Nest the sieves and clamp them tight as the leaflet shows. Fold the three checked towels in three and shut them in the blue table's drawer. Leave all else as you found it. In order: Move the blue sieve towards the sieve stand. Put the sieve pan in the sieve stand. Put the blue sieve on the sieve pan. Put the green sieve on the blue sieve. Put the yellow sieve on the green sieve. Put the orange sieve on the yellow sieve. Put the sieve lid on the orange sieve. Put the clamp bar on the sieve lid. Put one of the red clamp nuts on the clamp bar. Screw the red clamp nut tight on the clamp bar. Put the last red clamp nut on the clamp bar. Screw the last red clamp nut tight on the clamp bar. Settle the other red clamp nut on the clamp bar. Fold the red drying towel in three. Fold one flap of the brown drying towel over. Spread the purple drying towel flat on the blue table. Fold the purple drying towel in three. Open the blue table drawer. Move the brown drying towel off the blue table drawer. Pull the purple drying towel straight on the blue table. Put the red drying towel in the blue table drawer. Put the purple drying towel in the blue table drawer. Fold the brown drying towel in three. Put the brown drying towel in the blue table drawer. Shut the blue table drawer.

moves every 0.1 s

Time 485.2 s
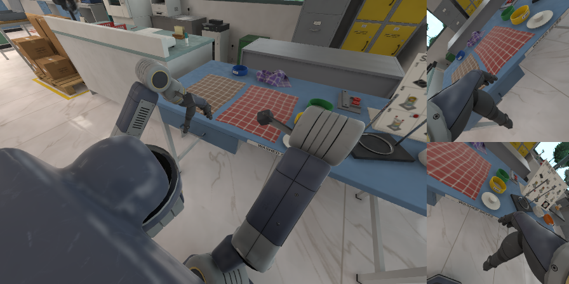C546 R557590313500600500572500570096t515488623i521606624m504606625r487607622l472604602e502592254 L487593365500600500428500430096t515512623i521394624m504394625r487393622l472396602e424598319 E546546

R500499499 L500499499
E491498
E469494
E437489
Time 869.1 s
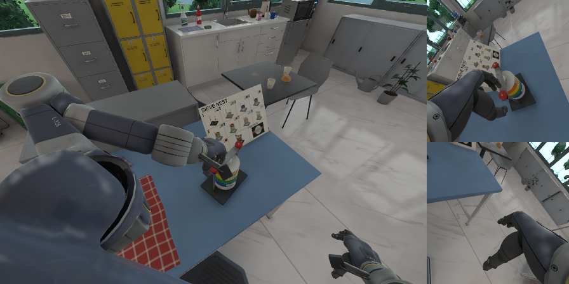C548 R599653268500600500549500587096t515488623i521602625m504607625r488607622l472605602e525631214 L501608321501600501444501417046t515484624i523423625m506423625r490460566l479461559e411549323 E530548

hold
hold
L500499498
hold
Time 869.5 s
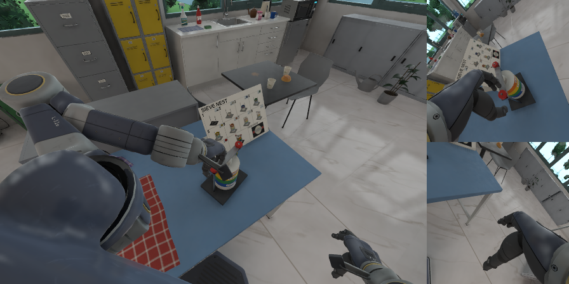C548 R599653268500600500549500587096t515488623i521602625m504607625r488607622l472605602e525631214 L501608320500600501444501417046t515484624i523423625m506423625r490460566l479461559e411548322 E530548

hold
Le500510502
Le500516503
hold
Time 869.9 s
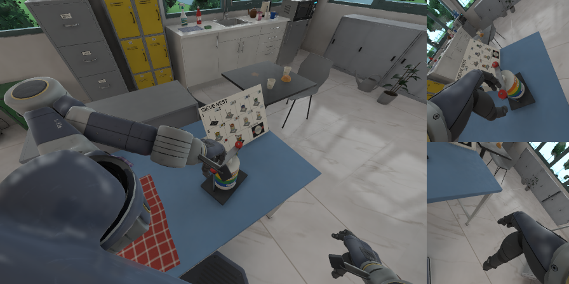C548 R599653268500600500549500587096t515488623i521602625m504607625r488607622l472605602e525631214 L501609320500600501444501417046t515484624i523423625m506423625r490460566l479461559e411552323 E530548

hold
hold
hold
B499500503
B496501510
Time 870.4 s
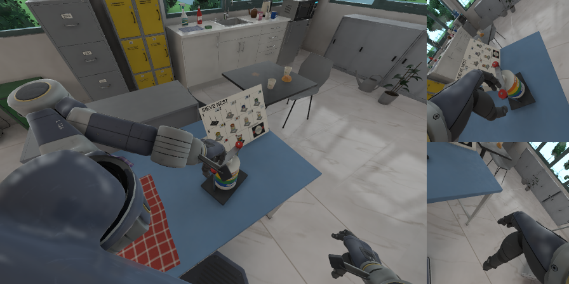C548 R599653268500600500549500587096t515488623i521602625m504607625r488607622l472605602e525631214 L501609320500600500444500417046t515484624i523423625m506423625r490460566l479461559e411552323 E530548

B492501520
B488501529
B484501537
L499499498 B480502545
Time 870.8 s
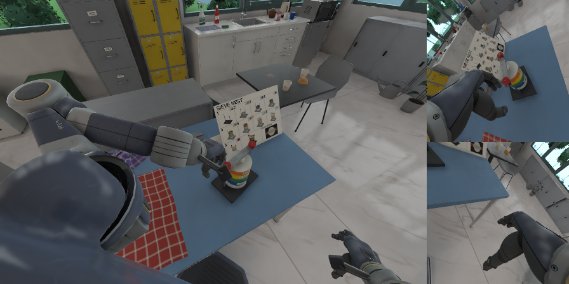C548 R599653268500600500549500587096t515488623i521602625m504607625r488607622l472605602e525630214 L501609320500600501444500417046t515484624i523423625m506423625r490460566l479461559e413552325 E530548

B477502553
B475502560
B472502566
B470502571
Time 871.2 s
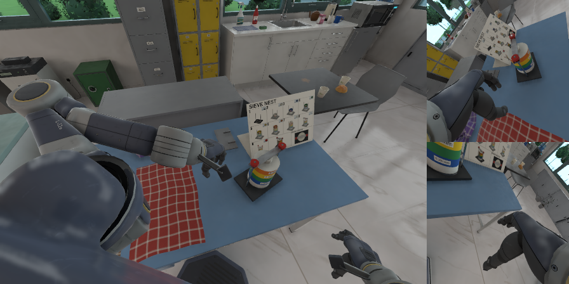C548 R599653268500600500549500587096t515488623i521602625m504607625r488607622l472605602e525630213 L501609320500600500444500417046t515484624i523423625m506423625r490460566l479461559e411552322 E530548

B469502575
B467502578
B466502580
B466501581
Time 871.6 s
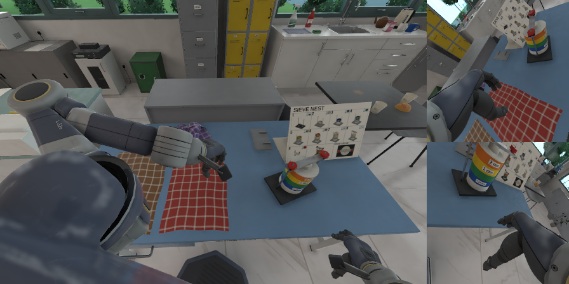C548 R599653268500600500549500587096t515488623i521602625m504607625r488607622l472605602e526631214 L501609320500600500444501417046t515484624i523423625m506423625r490460566l479461559e415552327 E530548

B466501581
B466502580
B468502577
B469502573
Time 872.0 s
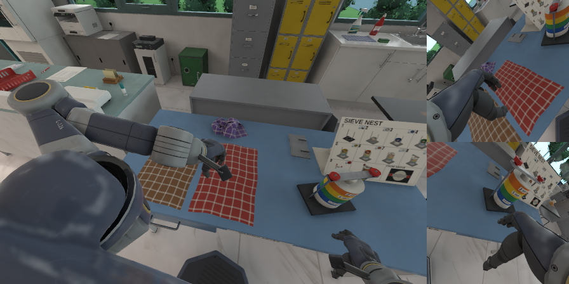C548 R600653268500600500549500587096t515488623i521602625m504607625r488607622l472605602e526631214 L501609320500600501444501417046t515484624i523423625m506423625r490460566l479461559e415552327 E530548

B471502569
B473502564
B476502558
B479502551
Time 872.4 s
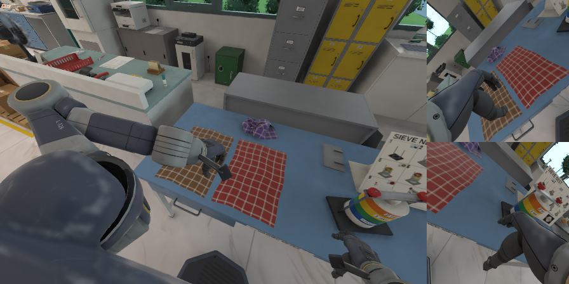C548 R600653268500600500549500587096t515488623i521602625m504607625r488607622l472605602e526631214 L501609320500600501444501417046t515484624i523423625m506423625r490460566l479461559e412552323 E530548

B482501543
B485501535
B489501526
B493501517
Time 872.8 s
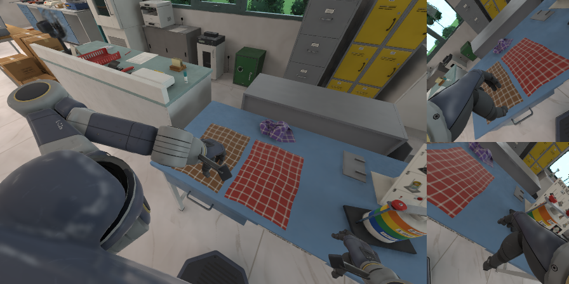C548 R600653268500600500549500587096t515488623i521602625m504607625r488607622l472605602e526631214 L501609321500600501444501417046t515484624i523423625m506423625r490460566l479461559e412552324 E530548

hold
hold
hold
hold
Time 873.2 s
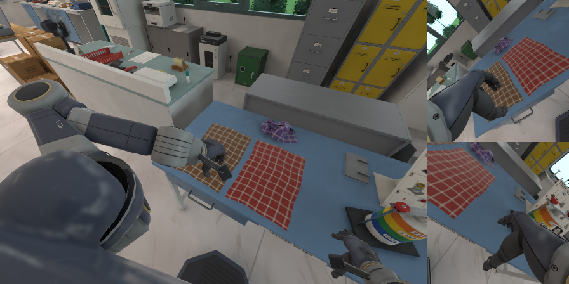C548 R599653268500600500549500587096t515488623i521602625m504607625r488607622l472605602e525631213 L501609320500600500444500417046t515484624i523423625m506423625r490460566l479461559e411552323 E530548

hold
hold
R500498499 L500498498
R500493499e501493500 L500492499e500493500
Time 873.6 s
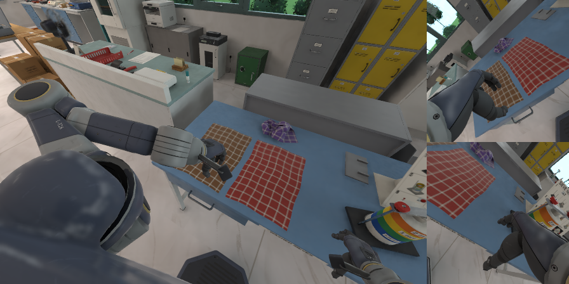C548 R600653268500600500549500587096t515488623i521602625m504607625r488607622l472605602e525631214 L501608320500600501444501417046t515484624i523423625m506423625r490460566l479461559e411552323 E530548

R500485499e500484500 L501485500e500485500
R500482499e499480500 L500482499e500481500
R500485499e500484500 L500485498e500485500
R500492499e500491500 L500491498
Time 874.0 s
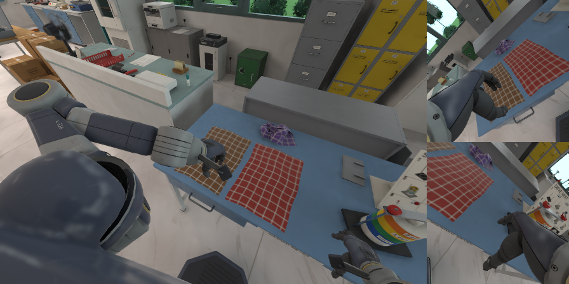C548 R599653268500600500549500587096t515488623i521602625m504607625r488607622l472605602e525631214 L501609320500600501444501417046t515484624i523423625m506423625r490460566l479461559e411552323 E530548

hold
hold
hold
E486500
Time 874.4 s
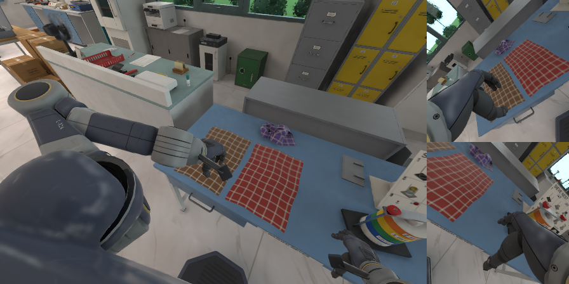C548 R599653268500600500549500587096t515488623i521602625m504607625r488607622l472605602e525631214 L501609320500600500444501417046t515484624i523423625m506423625r490460566l479461559e411552323 E530548

E459500
E427500
E405500
E403500
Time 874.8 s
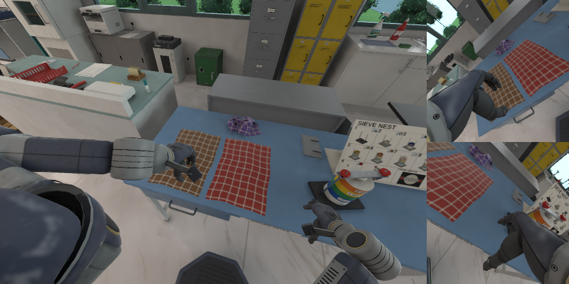C548 R584653296500600500521500598096t515488623i521602625m504607625r488607622l472605602e529631222 L474609316500600501471501404046t515484624i523423625m506423625r490460566l479461559e388552292 E512548

E422500
hold
hold
hold
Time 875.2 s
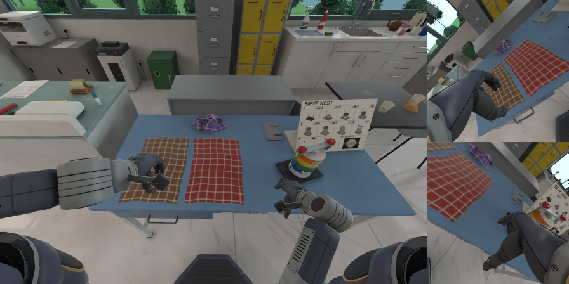C548 R569653312500600500500500600096t515488623i521602625m504607625r488607622l472605602e531631228 L457609309500600501492501400046t515484624i523423625m506423625r490460566l479461559e378552266 E500548

hold
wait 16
Lt500502501i500496501m500499501
Lt500510501i500487502m500492501r500502510l500500502
Lt500520500i498482501m499482501r498492536l501500523
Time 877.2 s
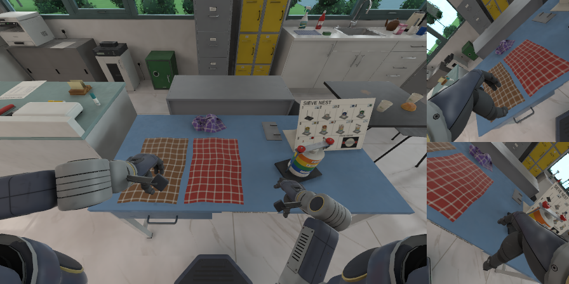C548 R568653312500600500500500600096t515488623i521602625m504607625r488607622l472605602e531631228 L457609309500600501493501400054t515487625i523417627m506420626r490461569l479461560e378552266 E500548

Lt500524498i498478498m498476500r497463553l498479545
Lt500518497m498480499r495437541l491445541
Lt500509498i499492498r498448517l492441519
Lr501474501l496463499
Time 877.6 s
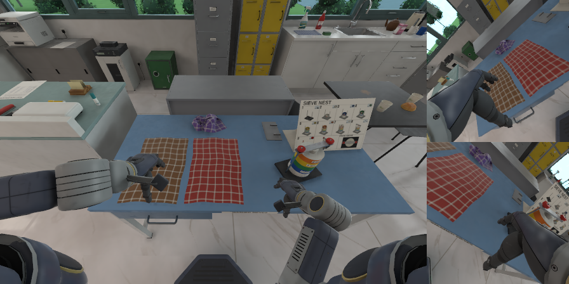C548 R568653312500600500500500600096t515488623i521602625m504607625r488607622l472605602e531631228 L457609309500600501492501400096t515511623i521395625m504395625r486406624l472413609e378552266 E500548

Lr502487498l501485495
Ll501492496
hold
hold
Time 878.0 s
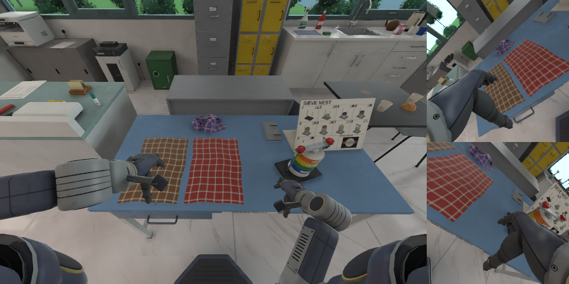C548 R568653312500600500500500600096t515488623i521602625m504607625r488607622l472605602e531631228 L457609309500600501493501400096t515512623i521395624m504394625r488393622l472396603e378552266 E500548

hold
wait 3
R499500499i500503499m500499500r500499500l500499501 L502504500t500499500i500501500m500501500r500501500
R496502500t500503501i500501500m500496500r500496500l500497502 L503510501t500496501i500504501m500504500r500504500l500503502
R492503502 L505518504500499500500t500492502i500502501m500502500r500505500
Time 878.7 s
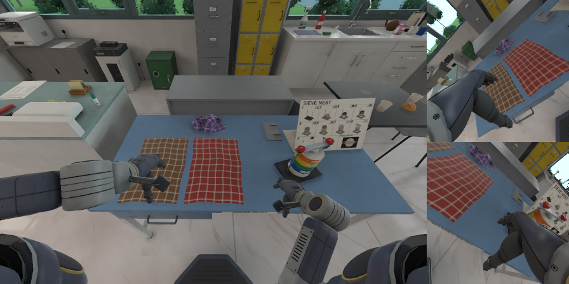C548 R567654312500600500500500600096t515489623i521602625m504605625r488605622l472604603e530630227 L458611309500600501492501400096t515511623i521397625m504395625r488395622l472397603e378554268 E500548

R488505504t500507501i500498500m500495500r500497500 L507526506t500492501i500506500m500504500r500503500
R484506505i500497500m500495500r500496500l500497502 L508533508500499500500i500506500m500505500r500504500l500503502
R483507505t500505500i500496500m500494501r500496500l500496502 L509537509500498500500t500495500i500505500m500509500r500508500l500507503e510526522
R482507505t500504500i500496500m500494501r500496500e495496493 L510539509t500495500i500505500m500505500r500510500l500504502e512527521
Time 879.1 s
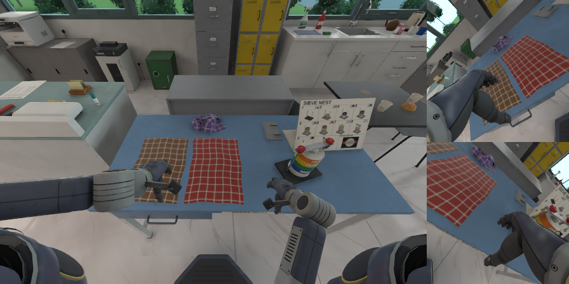C548 R561656315500600500500500600087t515496624i521599626m504599625r488600622l472599605e529629225 L461624313500600500495500400084t515502624i521403625m504402625r488402622l472403606e381563276 E500548

R482507505500501500500t500505500i500496500m500495500r500495500l501495502e494494493 L511539508500499500500t500495500i500506500m500508500l500505502e512528517
R482507505t500505500i500496500m500496500l501494503 L510539508500499500500t500494500i500505500m500505500r500504500l500505502e512529513
R482508504t500505500i501493500m500495500r500492500l500494503 L510540508501498500500t500491500i500508500m500508500r500508500l500509502e513530512
R482507505t500505500i501496500m500495500r500495500l500494502 L510539509501498500500t500495500i500505500m500510500r499510500e513527511
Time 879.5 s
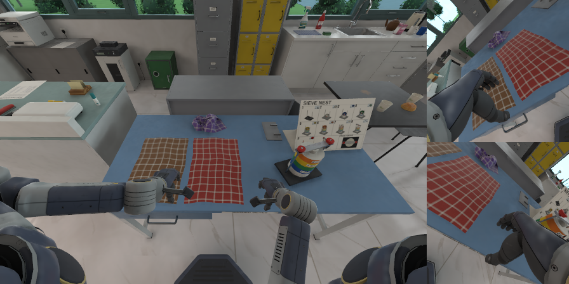C548 R553660317500600500501500600075t515502624i521592626m504592625r488593622l472593608e527628222 L465642317500600500497500400068t515494624i521411625m504410625r488411622l472412609e387576283 E500548

R482507505t500505500i500493500m500492500r500493500l500492501 L510538509t500492500i500508500r499511500l500504500
R482507505t500505500i500496500m500495500l500496500 L509535509500499500500t500496500m500505500r500505500l500503500
R481508505t500508500i500493500m500495500r500492500l500498499 L508532508t500496500i500505500m500505500r500505500l500504500
R482508505t500504500i500496500m500495500r500495500l500496500 L506528507500499500500t500496500i500505500m500505500e511516504
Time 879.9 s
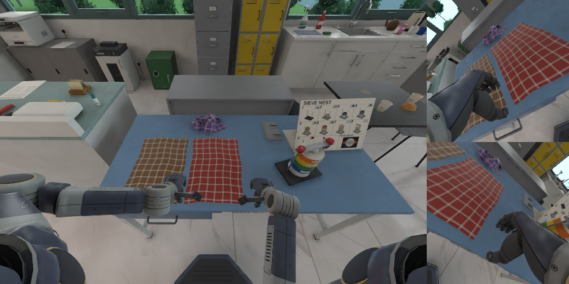C548 R545662319500600500500500600063t515508624i521586626m504585625r488587622l473585609e527627221 L468657321500600500498500400054t515488624i521419625m504419625r487420622l472417610e392587286 E500548

R483509505500501500500t500504500i500496500m500495500r500495500l500495500 L505524506t500496500i500505500m500504500l500503500e509512504
R485511506t500504500i500495500m500495500r500495500l500495500 L504519506t499500500i500501500m500501500e508510503
R488512506m500495500r500495500 L504517505t500493500i500504500m500502500e507509502
R490514506t500504500i500496500 L504517505t500498500i500501500m500501500e507509502
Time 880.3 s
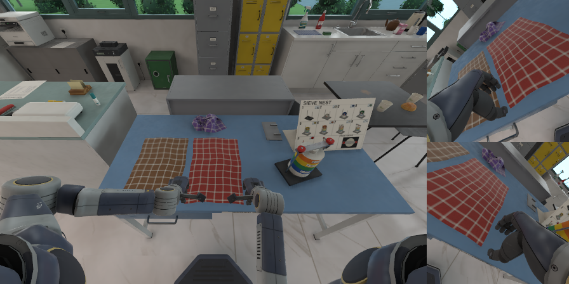C548 R538667322500600499501501600051t515514624i521580626m504579626r488579622l473580609e527627221 L470667324500600500499500400047t515485624i521423625m504423625r487423622l472421610e396591287 E500548

R491516506m500499500 L504517505t501493499i500504499m500502499
R492517506t500511499i500493499m500497499 L503516505t500501500i500499500m500499500
R492517506t500502500i500498500m500499500 L503516505t500502500m500499500
R493516506t500499500i500501500 L503515505
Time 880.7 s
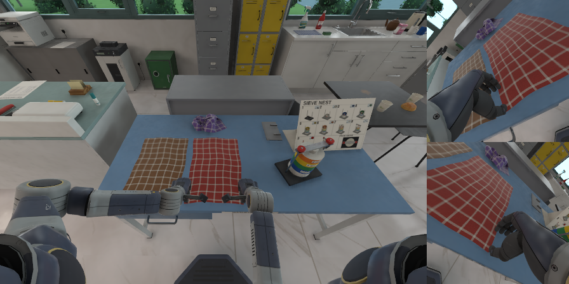C548 R534675326500600499501501600038t515521624i521573625m504575625r488577622l473579609e529628222 L472676327500600500499500400042t515481624i521424625m504424625r487423622l472421610e399596287 E500548

R494514505m500501500e500501504 L503512504
R496510503 L502508503
R497505501 L501505501
R500502500 L501502500
